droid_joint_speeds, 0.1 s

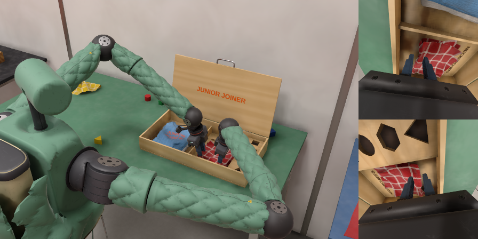R joints 67 73 -72 119 83 -77 -48, 674 -391 74, 15 17 -97, -99 -3 -16, 24. L joints 111 -2 -119 97 98 -50 6, 671 -287 73, 16 -16 -97, 99 3 16, 24. Torso joints 602. Base. Camera -537 -901 1172, 71 43 -56, 52 -85 0

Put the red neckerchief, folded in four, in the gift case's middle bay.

[0.13, -0.09, 0.07, -0.07, 0.18, -0.34, 0.05, 0.78, -0.02, 0.10, 0.19, -0.08, 0.28, -0.22, -0.27, 0.78, 0.000, 0.000, 0.000, 0.00]
